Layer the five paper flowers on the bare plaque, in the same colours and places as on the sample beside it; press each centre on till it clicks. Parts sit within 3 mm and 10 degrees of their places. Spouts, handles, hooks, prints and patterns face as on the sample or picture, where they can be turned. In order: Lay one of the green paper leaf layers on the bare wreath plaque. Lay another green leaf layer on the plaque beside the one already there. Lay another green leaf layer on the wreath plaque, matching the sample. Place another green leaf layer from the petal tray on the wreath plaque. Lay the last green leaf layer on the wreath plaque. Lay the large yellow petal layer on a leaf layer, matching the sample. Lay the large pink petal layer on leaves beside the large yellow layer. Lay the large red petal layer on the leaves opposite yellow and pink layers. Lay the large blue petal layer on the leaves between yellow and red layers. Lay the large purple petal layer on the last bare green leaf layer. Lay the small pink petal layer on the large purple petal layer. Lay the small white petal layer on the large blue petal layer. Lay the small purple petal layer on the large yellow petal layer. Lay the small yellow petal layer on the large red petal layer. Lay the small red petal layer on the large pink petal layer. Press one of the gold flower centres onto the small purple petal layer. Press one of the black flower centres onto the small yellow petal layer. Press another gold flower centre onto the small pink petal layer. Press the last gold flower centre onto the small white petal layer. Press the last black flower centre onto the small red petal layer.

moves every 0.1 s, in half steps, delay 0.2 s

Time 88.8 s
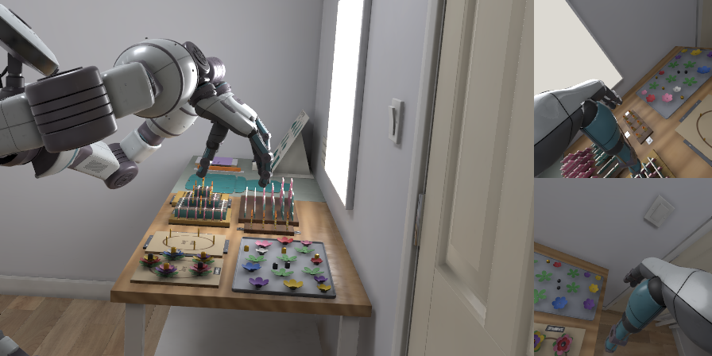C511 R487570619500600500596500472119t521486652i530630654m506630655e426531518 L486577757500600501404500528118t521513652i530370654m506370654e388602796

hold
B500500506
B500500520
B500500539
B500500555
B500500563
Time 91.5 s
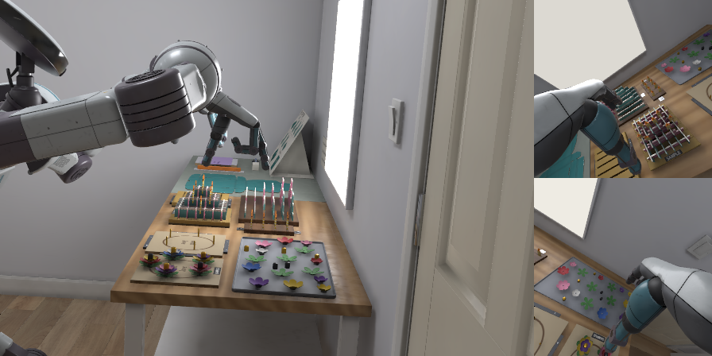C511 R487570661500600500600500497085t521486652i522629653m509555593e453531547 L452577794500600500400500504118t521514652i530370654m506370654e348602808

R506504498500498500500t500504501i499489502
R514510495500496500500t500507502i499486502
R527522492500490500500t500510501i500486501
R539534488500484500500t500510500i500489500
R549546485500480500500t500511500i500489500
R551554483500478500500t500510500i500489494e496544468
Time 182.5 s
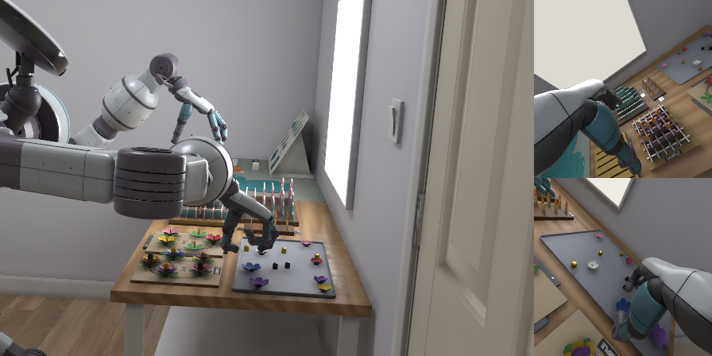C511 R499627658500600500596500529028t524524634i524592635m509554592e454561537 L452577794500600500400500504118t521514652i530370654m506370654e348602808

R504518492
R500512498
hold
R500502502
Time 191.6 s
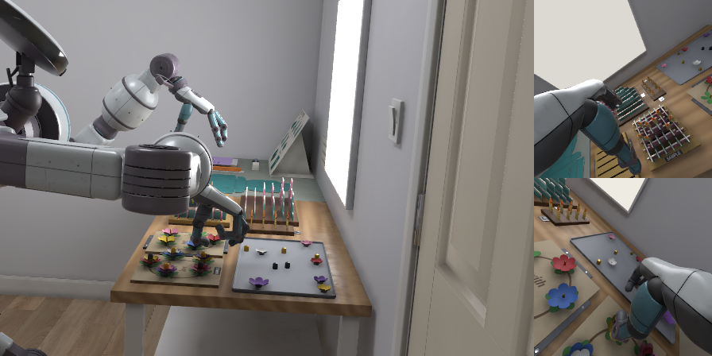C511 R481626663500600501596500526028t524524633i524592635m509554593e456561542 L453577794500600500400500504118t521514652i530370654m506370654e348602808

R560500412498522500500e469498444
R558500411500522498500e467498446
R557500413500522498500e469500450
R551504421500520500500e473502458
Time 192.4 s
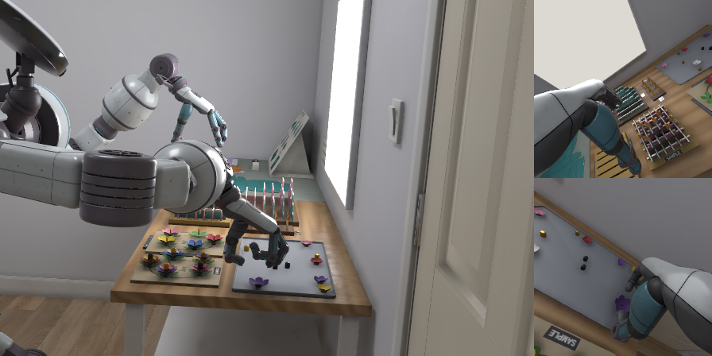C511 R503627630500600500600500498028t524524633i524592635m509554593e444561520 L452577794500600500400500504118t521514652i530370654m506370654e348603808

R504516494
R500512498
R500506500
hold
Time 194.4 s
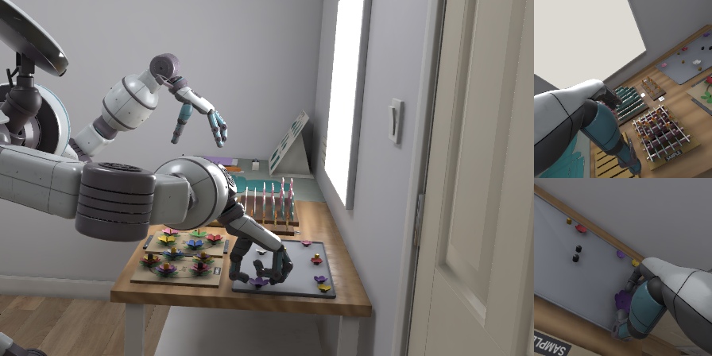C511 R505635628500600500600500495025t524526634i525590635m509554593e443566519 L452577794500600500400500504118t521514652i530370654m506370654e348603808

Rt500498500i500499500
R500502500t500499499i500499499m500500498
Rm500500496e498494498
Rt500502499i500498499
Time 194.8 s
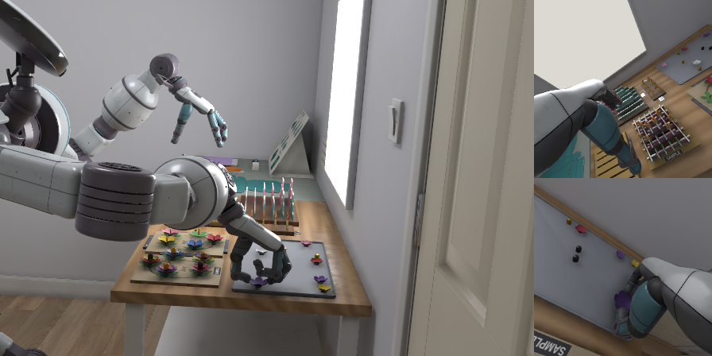C511 R505635628500600500600500495020t524529634i525586636m509554593e443566519 L452577794500600500400500504118t521514652i530370654m506370654e348603808

Rm500500496
R500492500m500500497
R500478500t500501500m500501497
R498460504500498500500i500498500e498476496
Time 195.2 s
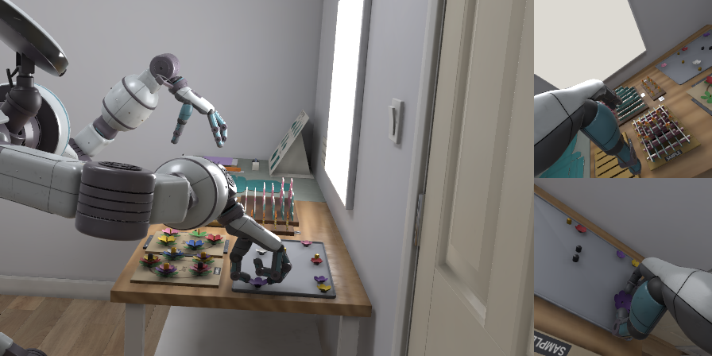C511 R505635628500600500600500495020t524529633i525585635m509554589e443566519 L452577794500600500400500504118t521514652i530370654m506370654e348603808

R495448512m500500499e502468502
R486450531500494500500t500501500e511470517
R474466557500490500500e522482531
R465482580500486500500e531490546
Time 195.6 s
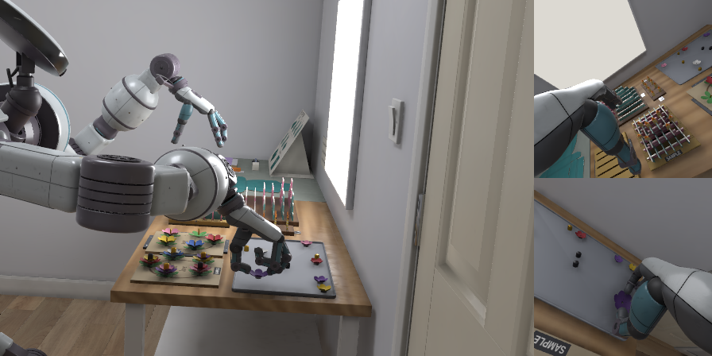C511 R504628628500600500600500496020t524530633i525585635m509555586e443562519 L453577794500600500400500504118t521514652i530370654m506370654e348602808

R458494596500484500500e538496560
R456496603500482500500e541498575
R453502605500482500500e541502579
R455500605500482500500e539500581
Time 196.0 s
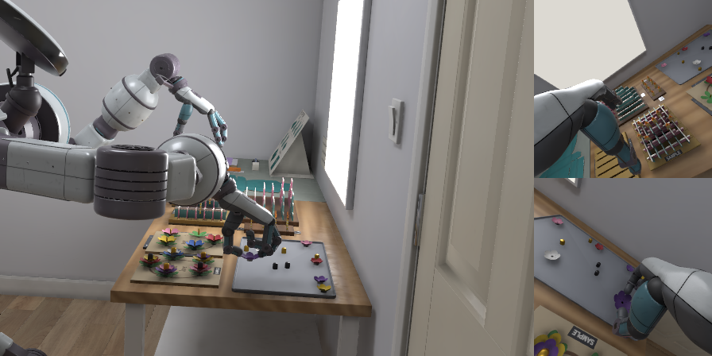C511 R498623643500600500600500505019t524530633i525585635m509554586e449559528 L453577794500600501400500504118t521514652i530370654m506370654e348602808

R454502603502482500500e535502580
R454500603502482500500e531502580
R454498603502482500500e529502584
R453498605500482500500e528502592
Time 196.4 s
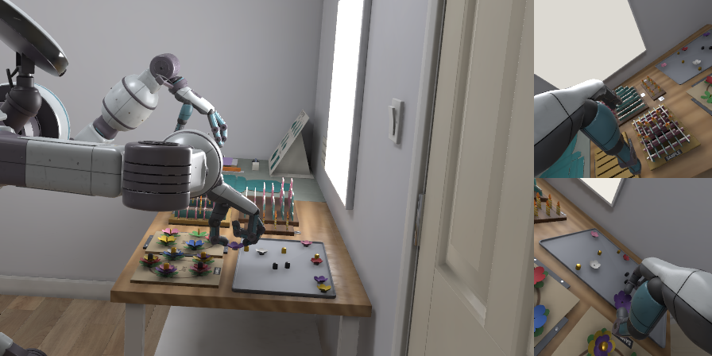C511 R489624664500600500598500517019t524530633i525585635m509554586e457559544 L452577794500600501400500504118t521514652i530370654m506370654e348602808

R454502603500482500500e524504592
R454500603500482500500e520502591
R454500603502482500500e516502593
R454500603502484500500e512504597
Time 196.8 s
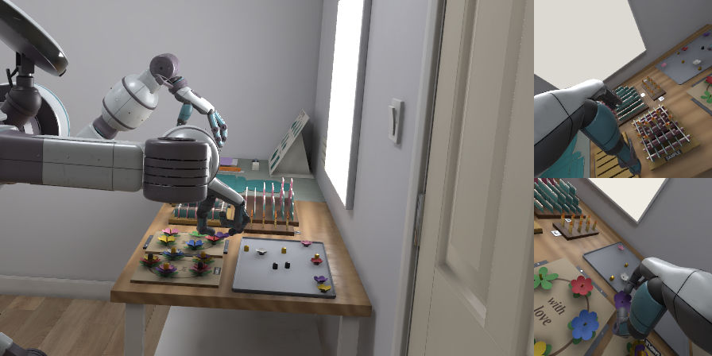C511 R479623685500600499596500530019t524530633i525585635m509554586e462559562 L452577794500600501400500504118t521514652i530370654m506370654e348602808

R454500603502484500500e508504597
R458500598502484500500e505504588
R460506588502484500500e503508576
R472506566502488500500
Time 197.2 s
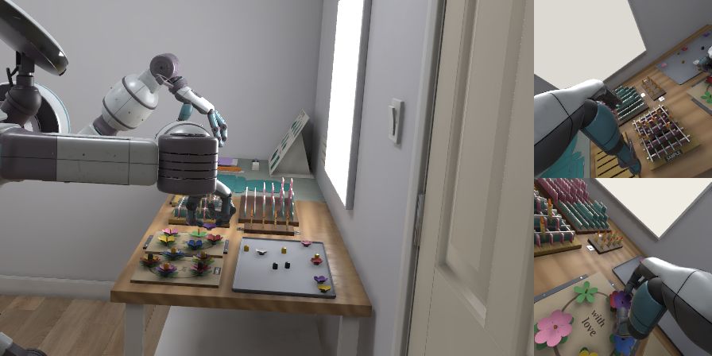C511 R470623706500600500591500540019t524530633i525585635m509554586e465560581 L453577794500600501400500504118t521514652i530370654m506370654e348602808

R479510545500492500500
R489510523
R495512512502498500500
R500508502
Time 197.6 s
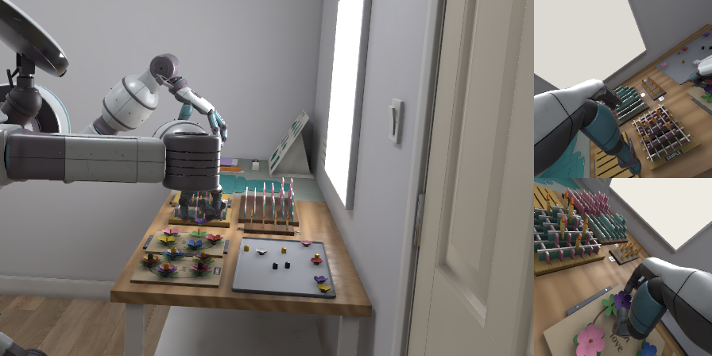C511 R464625721500600500588500548019t524530633i525585635m509554586e465561595 L452577794500600501400500504118t521514652i530370654m506370654e348603808

R502506500
R500502500
hold
hold
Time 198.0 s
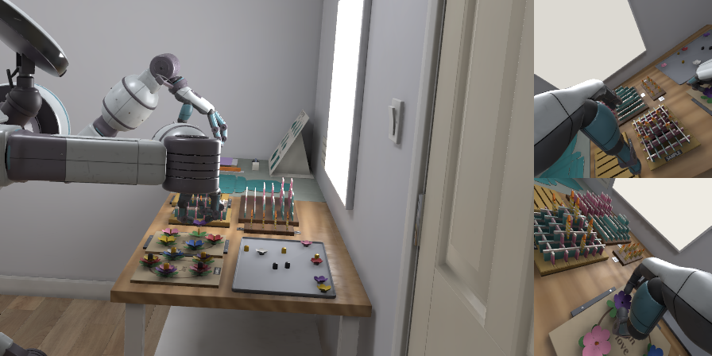C511 R463626722500600500587500549019t524530633i525585635m509554586e465563596 L453577794500600501400500504118t521514652i530370654m506370654e348603808

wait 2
R500502500
R500502500500502500500
R500504500
R500506500
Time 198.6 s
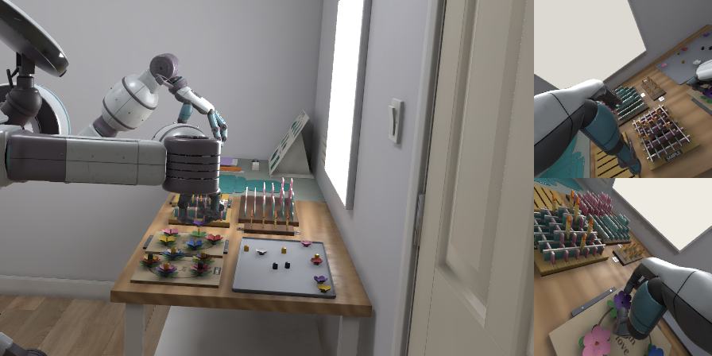C511 R463627722500600500587500549019t524530633i525585635m509554586e465563596 L452577794500600500400500504118t521514652i530370654m506370654e348603808

R500510500
R500510500
R500510500
R500510500
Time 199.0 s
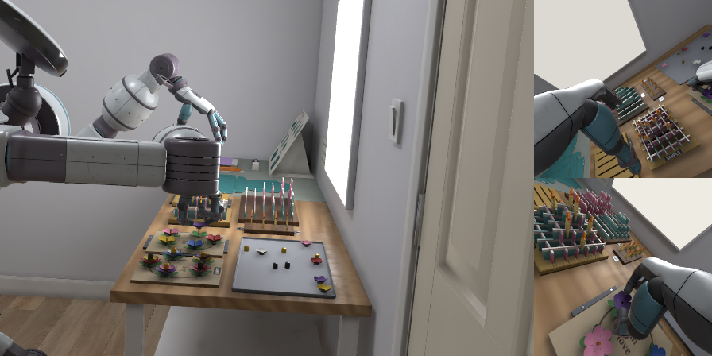C511 R463628722500600500588500548019t524530633i525585635m509554586e465564596 L452577794500600500400500504118t521514652i530370654m506370654e348603808

R500512500
R500512500
R500512500e500498500
R500510500e500496500
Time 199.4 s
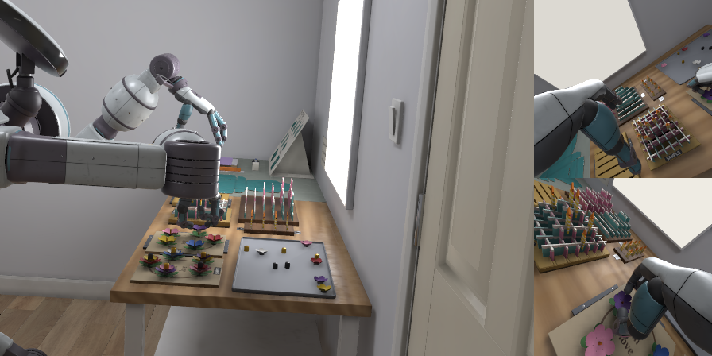C511 R463630722500600500588500548019t524530633i525585635m509554586e465565596 L452577794500600500400500504118t521514652i530370654m506370654e348603808

Re500498500
hold
hold
hold
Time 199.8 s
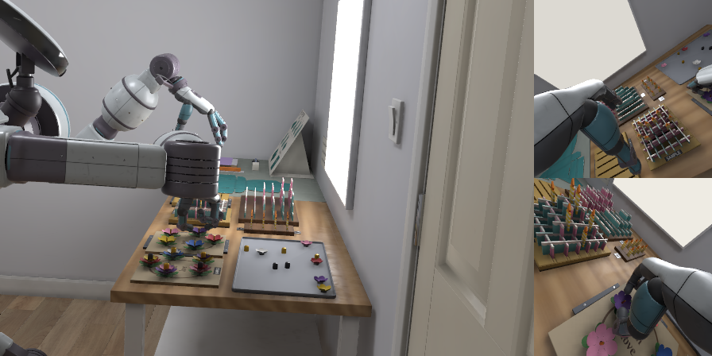C511 R463632722500600501588500548019t524530633i525585635m509554586e465565596 L452577794500600500400500504118t521514652i530370654m506370654e348603808

Ri500499500
Rt500499500i500501500
hold
Rt500498500i500501500
Rt500497500i500504500m500500503
Rt500495500i499506500m500500505
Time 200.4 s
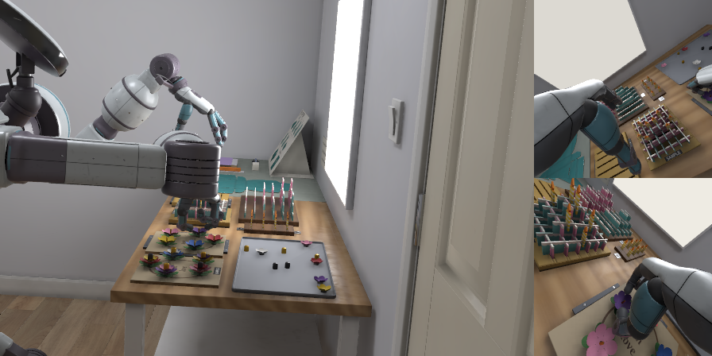C511 R463632722500600501588500548020t524529633i525586635m509554586e465565596 L452577794500600500400500504118t521514652i530370654m506370654e348603808

Rm500500505
Rt500498500m500500504
hold
hold
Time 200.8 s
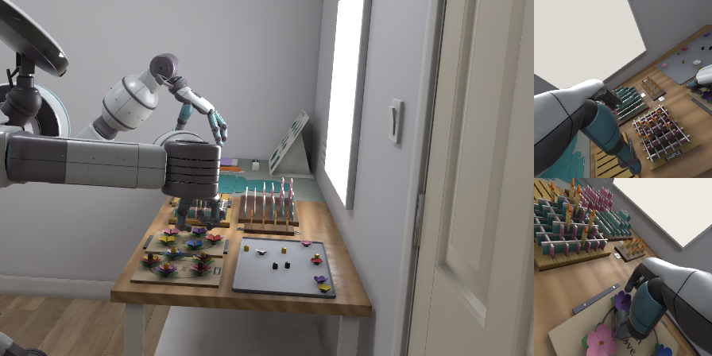C511 R463632722500600501588500548027t524524633i525591635m509554590e465565596 L452577794500600500400500504118t521514652i530370654m506370654e348603808

R500492500
R502482500m500500501
R508474500
R518472499500502500500
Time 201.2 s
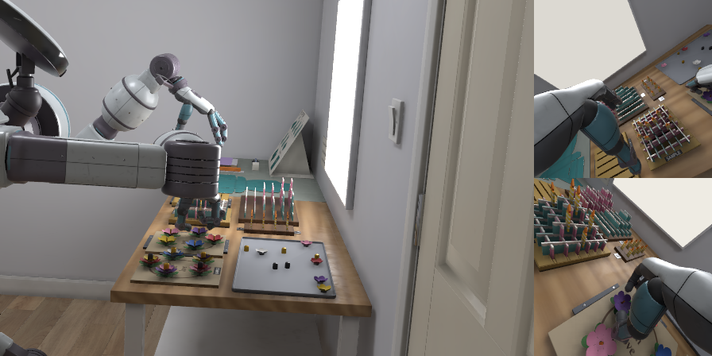C511 R463631722500600501588500548028t524524633i524592635m509554592e465565596 L452577794500600500400500504118t521514652i530370654m506370654e348603808

R544478497500506500500
R572484496500510500500e501488490
R595494494500512500500e500490494
R605498494500514500500e500494496
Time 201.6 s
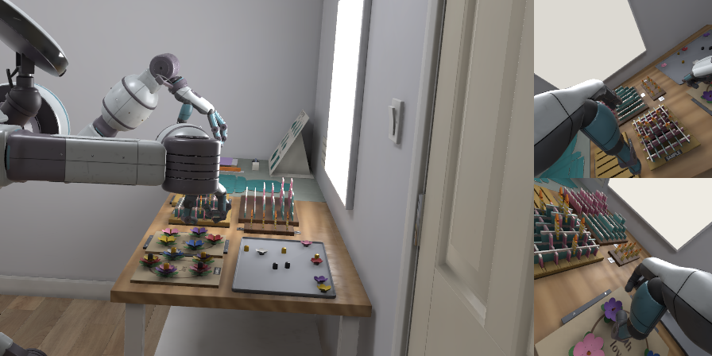C511 R469626722500600500589500546028t524524633i524592635m509554593e465563595 L452577794500600500400500504118t521514652i530370654m506370654e348603808

R609500495500514498500e500502500
R609498495500514498500e500504506
R607500495500514498500e499504510
R607500495500514498500e499504514
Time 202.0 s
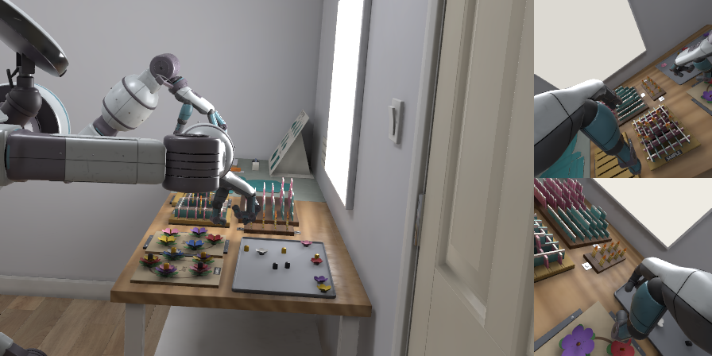C511 R490625721500600500593500537028t524524633i524592635m509554593e465562594 L452577794500600501400500504118t521514652i530370654m506370654e348603808

R609500495500514498500e499504518
R609500493500514498500e499504522
R609500493502514498500e498504526
R605500494502512498500e496506528
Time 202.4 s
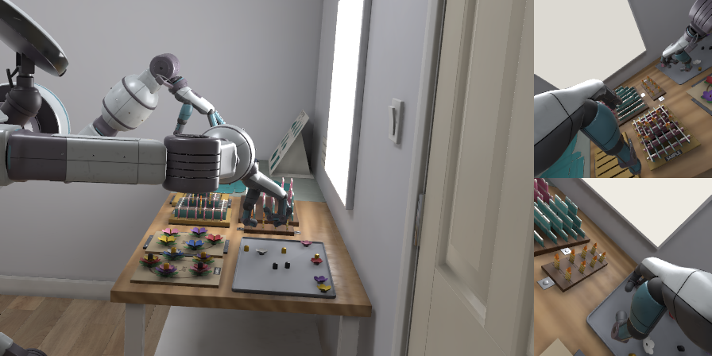C511 R512625719499600499596501528028t524524633i524592635m509554593e465563597 L452577794500600501400500504118t521514652i530370654m506370654e348603808

R597504494500512498500e496508534
R582510497500510498500e496510536
R558516500500508498500
R536520500
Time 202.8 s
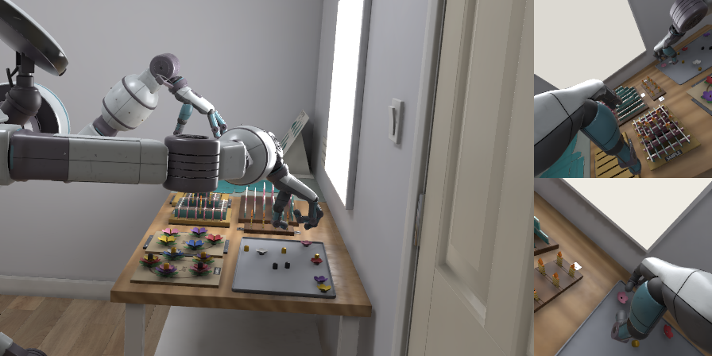C511 R532626718499600500598501520028t524524633i524592635m509554593e465564603 L452577794500600501400500504118t521514652i530370654m506370654e348602808

R516520501500502496500
R506518498
R502512500
R500508500
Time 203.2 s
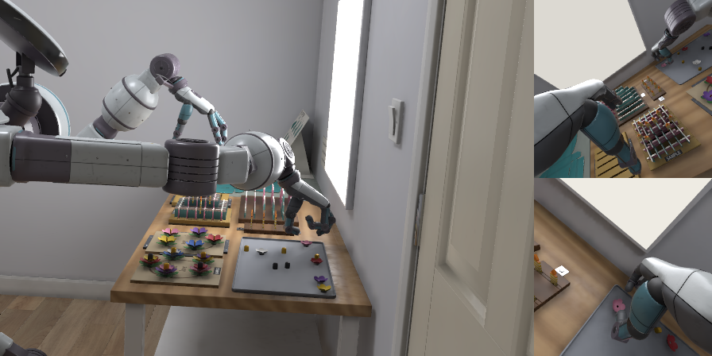C511 R539629718500600500599500517028t524524633i524592635m509554593e464566608 L452577794500600501400500504118t521514652i530370654m506370654e348602808

hold
hold
hold
R500504500500502500500t500503500i501496500
R500510500t500504500i501495500
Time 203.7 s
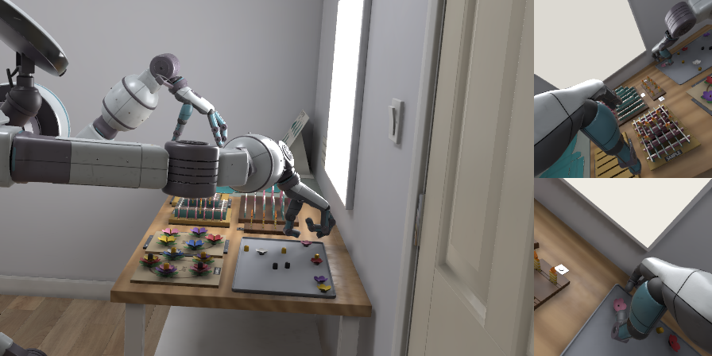C511 R539631718501600500599499517028t524524633i524592635m509554593e464567608 L452577794500600500400500504118t521514652i530370654m506370654e348603808

R500518502t500504500
R500522500500502500500i500499499m500500499e498524502
R500518500t499500500i499500500m499500500e498530502
R500512500t500499500i500499500e498526500
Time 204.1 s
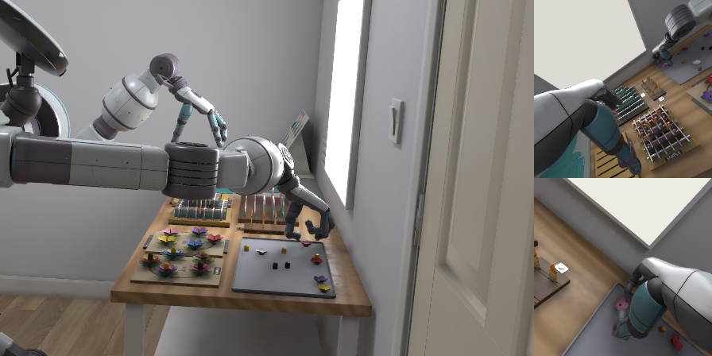C511 R539633718500600500599500516022t524528633i525587635m509554593e464568608 L452577794500600500400500504118t521514652i530370654m506370654e348603808

Rt500500499i500498500m500500498e498516500
Rt500501500i500499500m501500500
Ri500501500m500500501
hold
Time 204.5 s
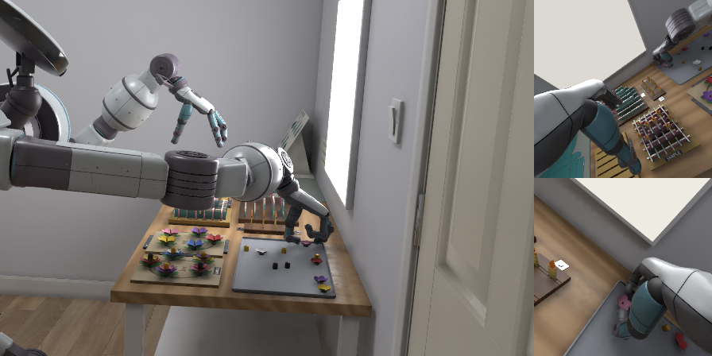C511 R539635718500600500599500515021t524528633i525586635m508554592e463573608 L453577794500600500400500504118t521514652i530370654m506370654e348602808

hold
Rt500503500i500496500
Rt500505500
Ri501495500
Rt500503500i501495500
